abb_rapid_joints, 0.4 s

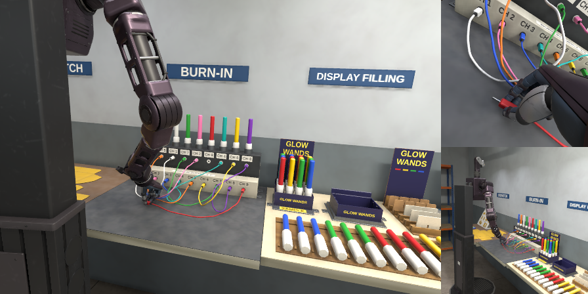R joints -10 26 -46 75 -41 -38 111, 285 -166 15, 8 17 -98, 90 -43 0, 7, tips 12 29 105, 19 48 106, 5 49 105, -8 34 50, -18 33 45. Torso joints 911. Base. Camera -577 -445 421, 98 1 -20, 2 -100 5
MoveAbsJ [-10.4,26.3,-45.6,75.4,-40.9,-37.7,111.5], vmax, fine, tool0;
g_MoveTo 6.8;
Set_thumb [12.2,29.0,104.8];
Set_index [19.3,48.1,106.2];
Set_middle [5.5,48.8,105.1];
Set_ring [-8.0,33.8,49.9];
Set_little [-17.7,33.2,44.7];
Set_torso [910.7];
Set_base [0.0,0.0,0.0];

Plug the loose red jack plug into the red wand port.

MoveAbsJ [-19.9,29.0,-41.3,87.1,-36.8,-44.8,113.8], vmax, fine, tool0;
g_MoveTo 0.0;
Set_thumb [14.7,49.1,97.1];
Set_index [17.5,37.1,102.2];
Set_middle [5.2,40.0,101.3];
Set_ring [-8.0,34.8,47.9];
Set_little [-17.7,34.2,43.7];
Set_base [0.1,0.0,0.0];
